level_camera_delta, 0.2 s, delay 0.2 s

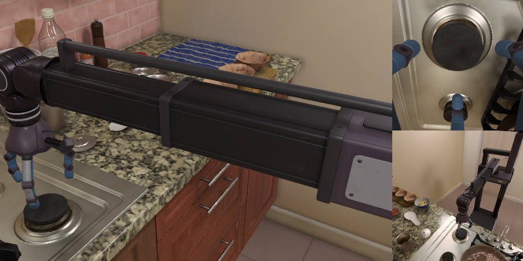R -316 525 671, 0 100 0, -80 0 -60, 101, tips 0 -58 146, 50 29 147, -51 29 147. Camera 619, 0 51 86, 100 0 0

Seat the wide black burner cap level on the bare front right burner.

R500469500500500500501t500499500i500500500m500500500
